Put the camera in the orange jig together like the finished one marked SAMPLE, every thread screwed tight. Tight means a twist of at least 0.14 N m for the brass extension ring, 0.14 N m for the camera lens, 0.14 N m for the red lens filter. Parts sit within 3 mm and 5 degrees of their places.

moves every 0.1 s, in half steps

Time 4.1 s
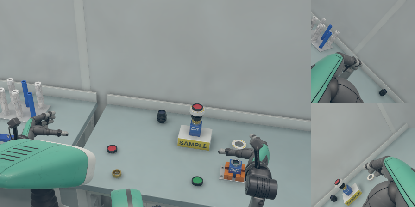C534 R561695491449531580585501553096t515488623i521606624m504606625r487607622l472604602e546760421 L423708533584521550551500414096t515512623i521394624m504394625r487393622l472396602e354772470

hold
R499494498 L499492498e512500497
R500480496e503486512 L500478496e531496492
R502464493502500499500e504472520 L500460496502500499500e547484482
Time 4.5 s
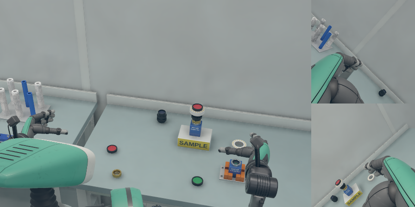C534 R561692491449531580585501553096t515488623i521606624m504606625r487607622l472604602e547759422 L423705532584521550551500414096t515512623i521394624m504394625r487393622l472396602e357771470

R502450495e506458521 L500448496e550470480
R501440497e510448520 L501440497e550460485
R499446498e508450514 L499446498e541458484
R498454501e501456508 L500456500e531460479
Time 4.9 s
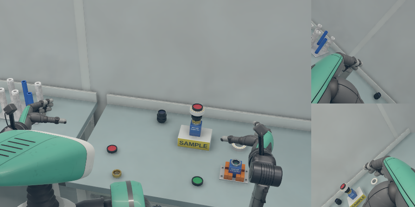C534 R561682490449531580584501553096t515488623i521606624m504606625r487607622l472604602e548750426 L423695532585520550550501414096t515512623i521394624m504394625r487393622l472396602e366764467

R499458503e498460507 L501460502e525462477
R498456501e499458509 L499458503e526460479
R500456500e500458511 L501456502e529460480
R501460502e499458513 L499460503e531462479
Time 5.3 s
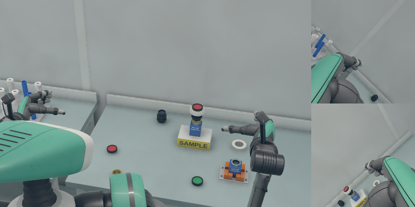C534 R561672490449531580584501554096t515488623i521606624m504606625r487607622l472604602e549741428 L423685532585520550550501414096t515512623i521394624m504394625r487393622l472396602e371756462

R500464504e496462517 L499466503e534464476
R500476504498500501500e491472516 L499480503498500501500e532474468
R499490503e491486516 L501494502e528488478
Re496498512 Le516498492
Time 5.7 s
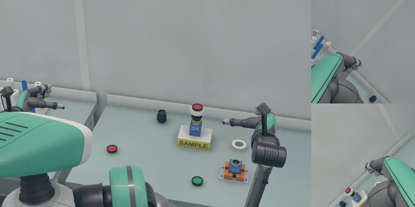C534 R561668491449531580584501554096t515488623i521606624m504606625r487607622l472604602e547736431 L423682532585521549550500414096t515512623i521394624m504394625r487393622l472396602e378750457

L499504503
hold
hold
hold
